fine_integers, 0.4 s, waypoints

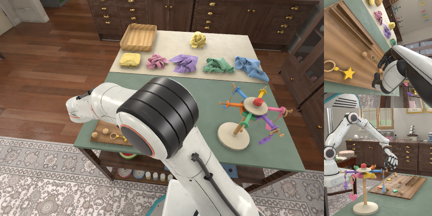R 394 415 909, -6 -46 -89, 99 -13 0, 9, tips 24 44 154, 25 89 157, 9 61 106, -14 57 94, -30 56 85. Base. Camera 13 177 1587, 60 15 -79, 25 -97 0
39435,41532,90905,20909,18355,-5087,949,2429,4443,15436,2468,8902,15667,922,6140,10584,-1409,5732,9420,-2991,5565,8502,0,0,0

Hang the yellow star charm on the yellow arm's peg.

33197,51190,84769,19860,21660,-2749,954,2436,4438,15429,2437,8909,15658,892,6151,10608,-1427,5714,9429,-2976,5553,8522,-7,-2,0
